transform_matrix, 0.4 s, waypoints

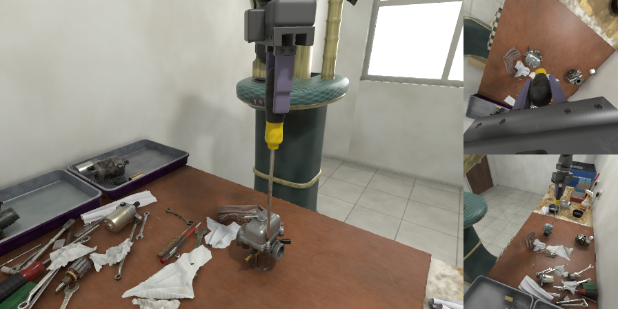R 583 312 347, 1 -1 -100, 71 70 0, 33. Camera 924 500 437, -71 -57 -41, -61 79 -3
matrix: -0.700 0.714 0.008 0.583 0.714 0.700 -0.012 0.312 -0.014 -0.003 -1.000 0.347; gripper: 0.033

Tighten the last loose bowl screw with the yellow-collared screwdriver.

matrix: -0.175 0.985 0.004 0.587 0.984 0.175 -0.021 0.313 -0.021 0.000 -1.000 0.346; gripper: 0.023
